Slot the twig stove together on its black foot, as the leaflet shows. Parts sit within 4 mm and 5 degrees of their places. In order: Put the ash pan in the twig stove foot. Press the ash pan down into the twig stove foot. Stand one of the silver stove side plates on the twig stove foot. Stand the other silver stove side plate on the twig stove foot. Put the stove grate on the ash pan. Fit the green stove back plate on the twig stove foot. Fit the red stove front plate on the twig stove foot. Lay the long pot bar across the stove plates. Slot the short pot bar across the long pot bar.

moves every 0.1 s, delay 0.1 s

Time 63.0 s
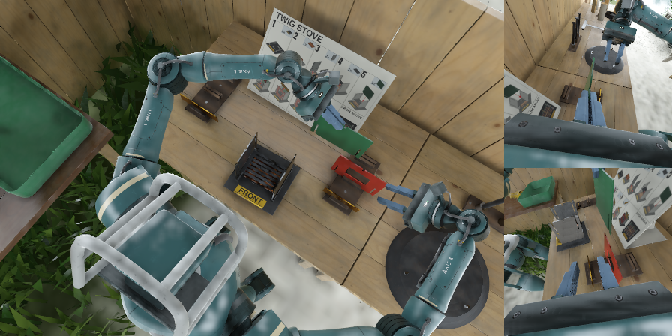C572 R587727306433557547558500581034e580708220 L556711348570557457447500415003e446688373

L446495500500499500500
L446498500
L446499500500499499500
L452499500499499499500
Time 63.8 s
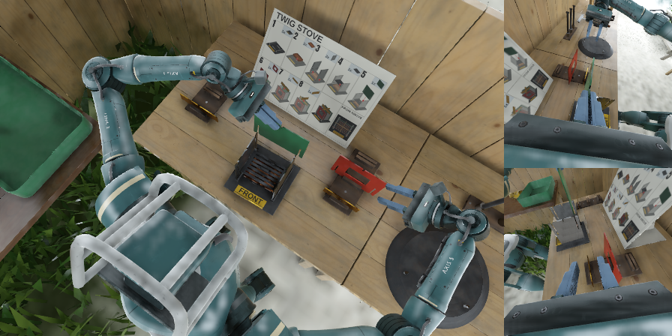C572 R586727306433558547558500581034e580708220 L515709347570557458449500414003e405693373

L497499501
hold
hold
hold
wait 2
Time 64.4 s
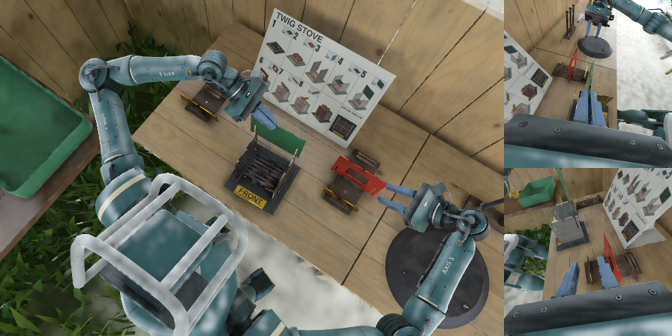C572 R586727306434558547558500581034e580708220 L514709347570557458449500414003e403693372

L501507501499499498500e497500499
L501517502498499498500
L500525501
L500530500
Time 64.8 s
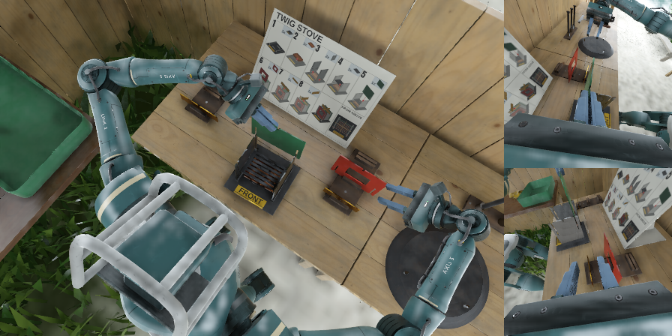C572 R586727306434558547558500581034e580708219 L514714347572556458450500414003e402694372

L500528500
L500523500
L499519500
L499517500
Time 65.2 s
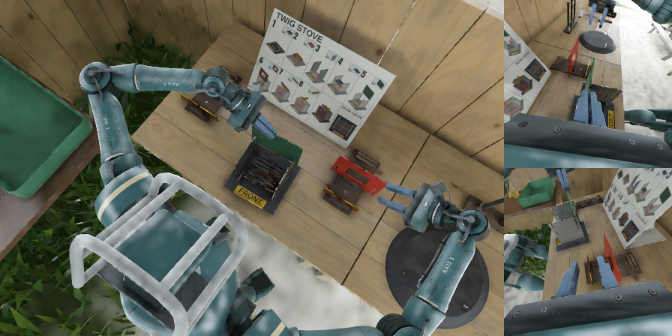C572 R586727306434558547558500581034e580708219 L514726347572556458450500414003e401698372

L500517500
L500520500
L501524500
L500526500
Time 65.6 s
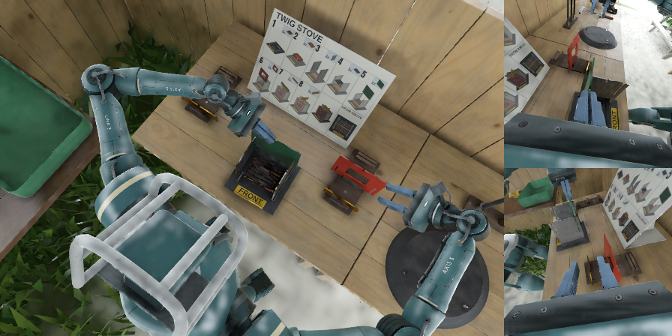C572 R586727306434558547558500581034e580708219 L514735347571556458450499414003e401700372

L500521500
L500515500
L500511500
L500508500
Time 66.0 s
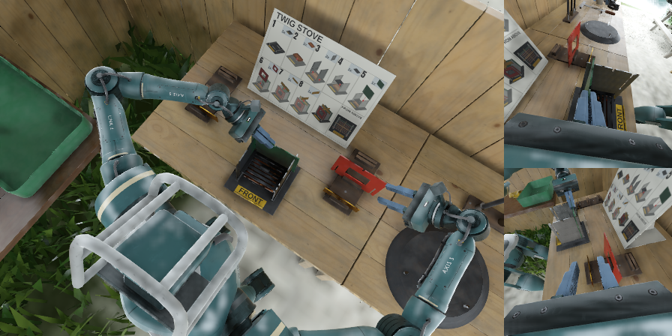C572 R586727306434558547558500581034e580708219 L514744347571556458450500414003e401703372

L500503500e500498501
hold
hold
hold
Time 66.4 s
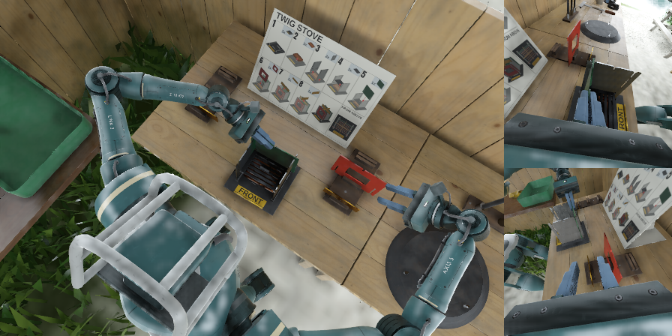C572 R586727306434558547558500581034e580708219 L514745347572556458450500414003e401703373

hold
R501504507 L501501499500500500531
R501508516 L502500499
R501513525500499500500
R502517530 L500498501500499499500
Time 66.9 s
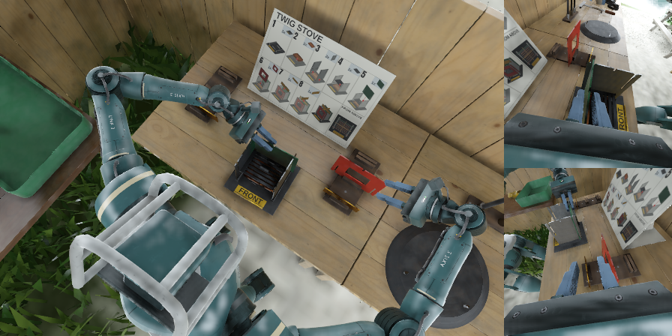C572 R587730311433558547558500581034e579708223 L515745347572556458450500414020e402703373

R502517529500499500500 L498491501
R502514525500499500500 L495483502
R502510518 L489476507
R501507512500500500500 L482473513500499501500
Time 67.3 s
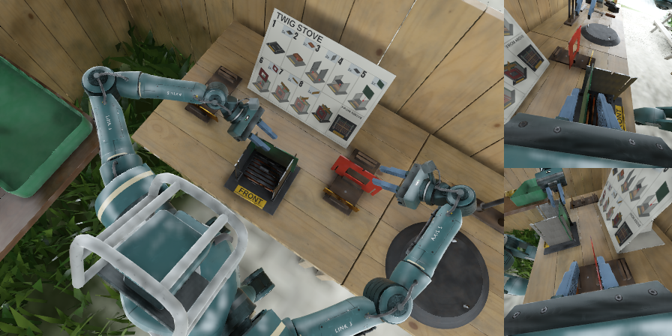C572 R587737322432557546556500583034e575709239 L513740348572555459450500413034e400702372

R500503506 L475476520500497501500
L471482524500496500500
L473487522500496500500
L478491518500497500500
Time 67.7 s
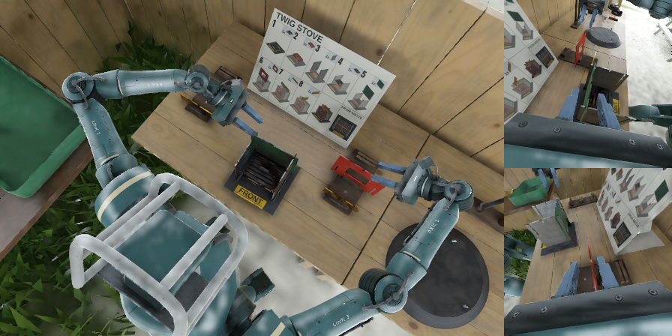C572 R587738325432557546556500583034e573709245 L502730357574556463455500411034e389701367

L485494514500498500500
L490496509
L495498504
L499500501500499500500
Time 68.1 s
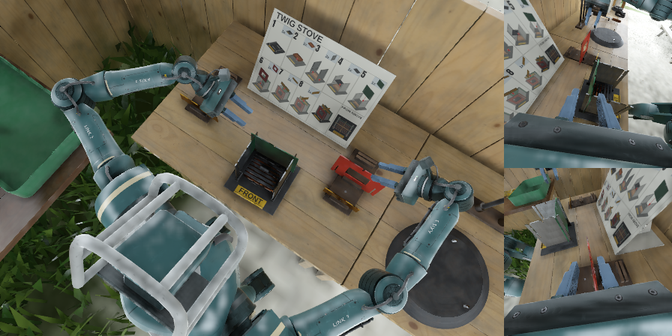C572 R588738325432557546557500582034e573709244 L496728362575556465457500410034e383702363

L500500500
hold
R500502500
R498509502
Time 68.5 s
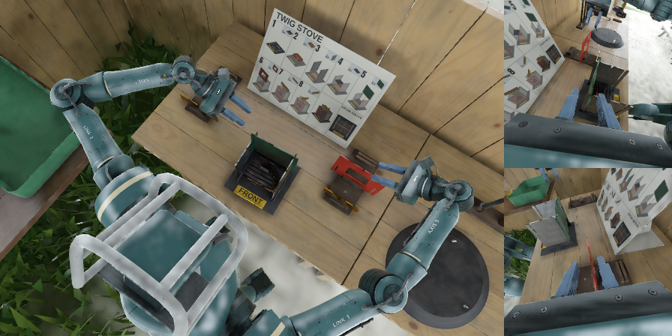C572 R588738325432557546557500582034e573709244 L495728362575556465458500409034e382702363

R495518503
R494523504
R495524504
R495520504
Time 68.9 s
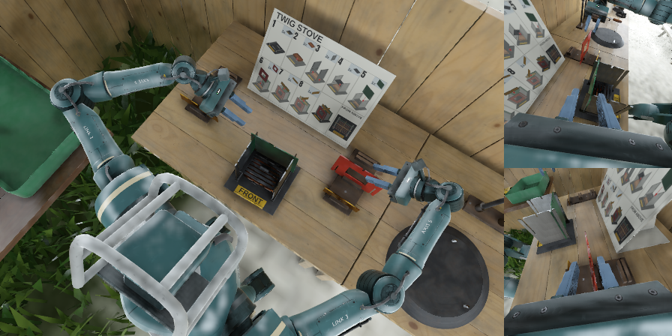C572 R586746326432557546557500582034e573712244 L495728362575556465458500409034e382702363

R496515502
R498508501
hold
hold
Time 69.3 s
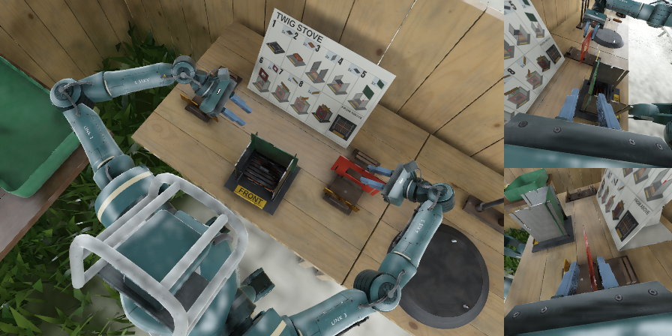C572 R584751327432557546556500583034e572716245 L495728362575556465458500409034e382702363

R500499500500500500466
hold
hold
R500500500
hold
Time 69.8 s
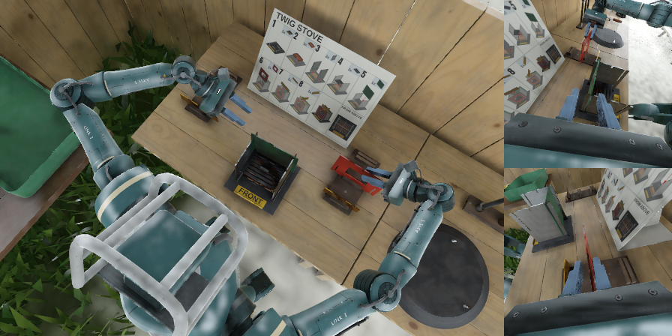C572 R584751327432557546556500583016e572715245 L495728362575556465458500409034e382702363

hold
hold
hold
R500490500 L493505505500501500500
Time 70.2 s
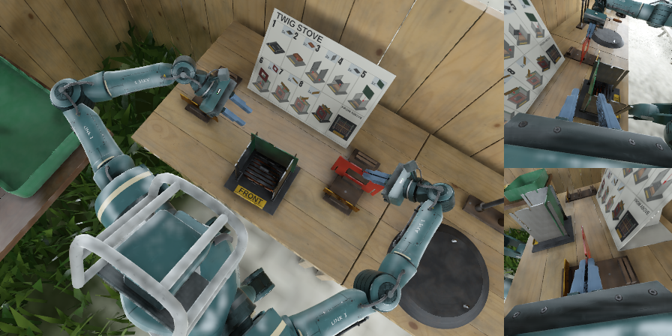C572 R584751327432557546556500583003e572715245 L495728362575556465458500409034e382702363

R499477500 L486510512500502500500
R496462500 L477516518500502500500
R491453499501499501500 L471521522500503500500
R483451499 L467523525500503501500
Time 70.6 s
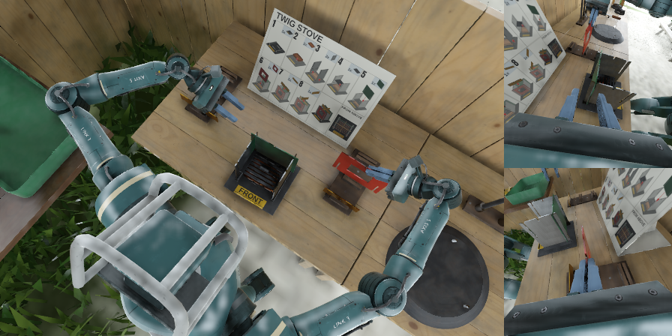C572 R583740327432558546556500583003e574712243 L488733368574556463456500410034e379703360

R476453499e508483483 L467523527500503501500
R472455499501499501500e506482484 L467524527500503500500
R470456498e505483488 L466524526500504500500
R467460498500499501500e503486490 L466524526500504500500
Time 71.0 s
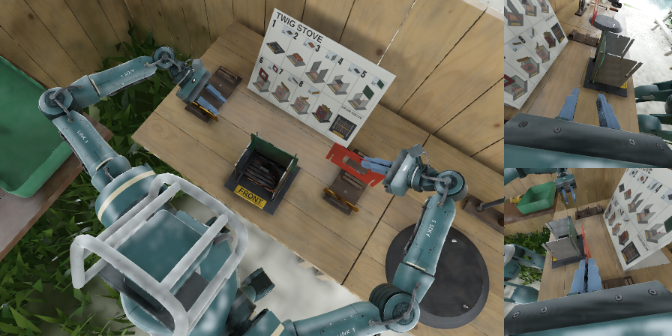C572 R572720326431557545555500583003e577704236 L473744379572557460451500413034e375703357

R463463498501498501500e502488492 L467524526500503500500
R458470498e502492492 L467524526500503501500
R454476498 L468523526501503501500
R451486498500499500500 L472521523501503500500
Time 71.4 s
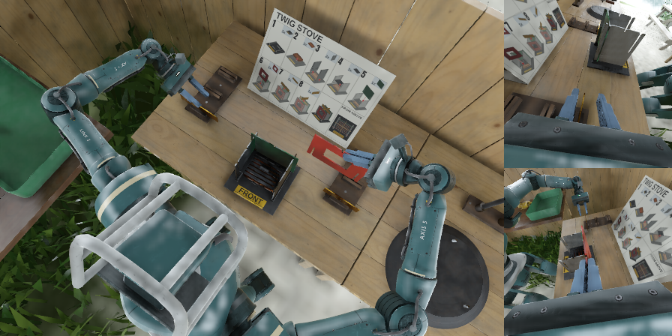C572 R555705325431557545554500584003e578699232 L457755391569557456447499415034e375704357

R450494498500498501500 L477517519500502500500
R449499498 L484512513500502501500
R449502497 L489508508
R449505497501499500500 L495504504
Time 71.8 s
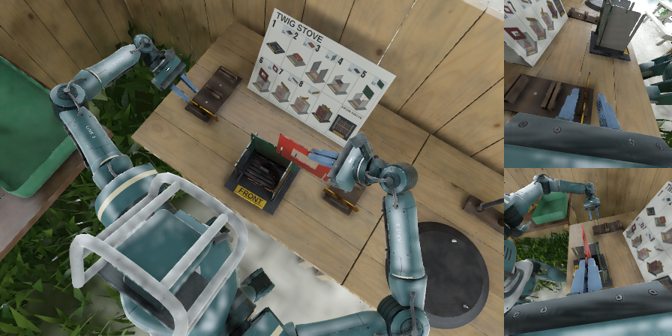C572 R532703324430556543553501585003e578698230 L448761398567558454444499417034e379704361

R450507498501498500500
R455507498e498495507 L500500500
R463506498500499501500
R474504499
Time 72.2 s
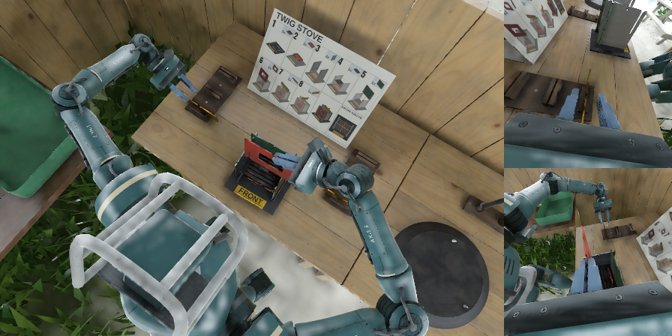C572 R511706322429556542551500586003e578697232 L447762399567558454444499417034e380705361

R483503500
R492501500
hold
hold
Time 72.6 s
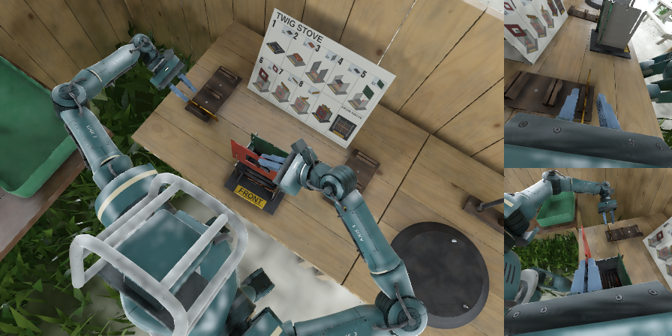C572 R505707322429556542551500586003e577696234 L447762399567558454444499417034e380705361

hold
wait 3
R500508500500500500500
R499518501499500499500
R499526501
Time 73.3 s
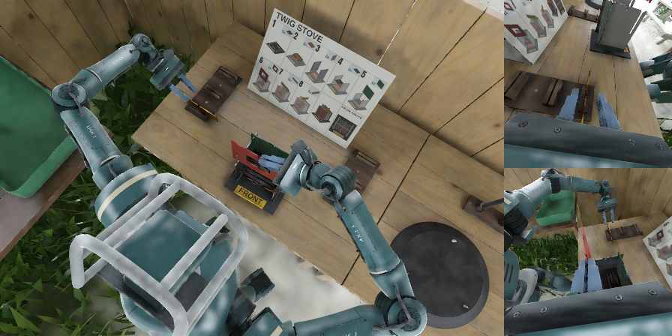C572 R505710322429557542551500586003e577697234 L447762399567558454444499417034e380705361

R499530500
R500529499500500500500
R500527499
R500521500
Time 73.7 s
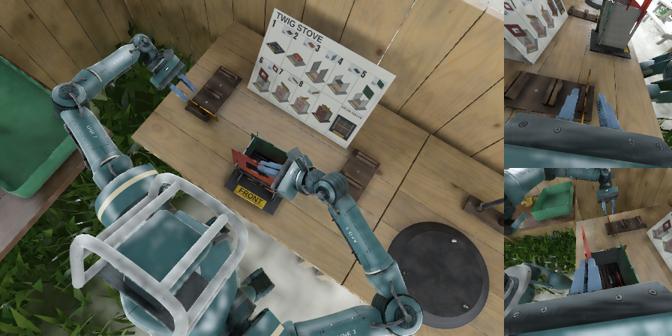C572 R504723322429557541551500586003e577703234 L447762399567558454444499417034e380705361

R500517500
R500517500
R500520499
R500524499
